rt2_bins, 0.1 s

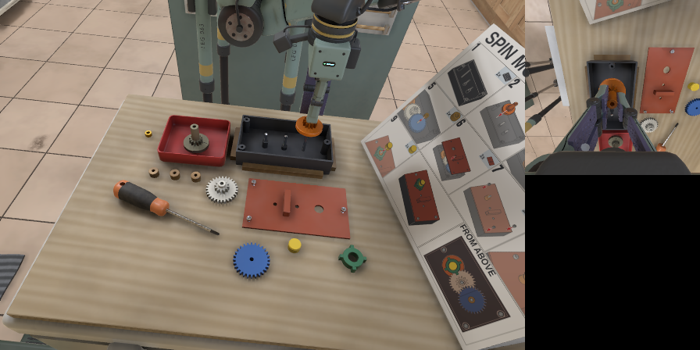R 550 189 134, 0 0 -100, 100 6 0, 13. Base. Camera 1032 135 516, -63 -3 -78, -14 99 7

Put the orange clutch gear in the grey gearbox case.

0 128 128 126 128 128 128 239 128 128 128
